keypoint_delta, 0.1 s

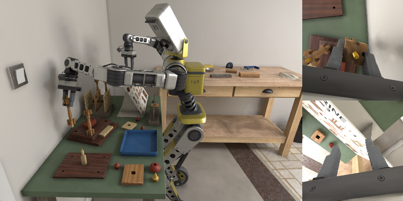R -167 325 1443, 0 100 0, -82 0 57, 46. L -430 398 899, -12 93 -36, -94 1 34, 29. Base. Camera 633, 0 39 92, 100 0 0

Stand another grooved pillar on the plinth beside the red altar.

R500500500 L495527540512500494494500503
